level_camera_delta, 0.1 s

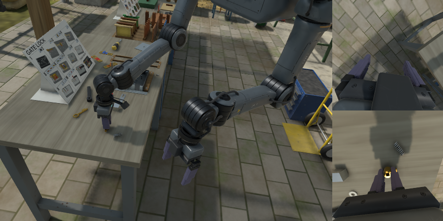R -194 731 747, 0 100 0, -3 0 -100, 21. L 88 582 426, -15 98 -9, -54 0 84, 94. Base. Camera 761, 6 64 76, 100 -10 0

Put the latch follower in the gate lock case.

R500491500500500500480 B500500500
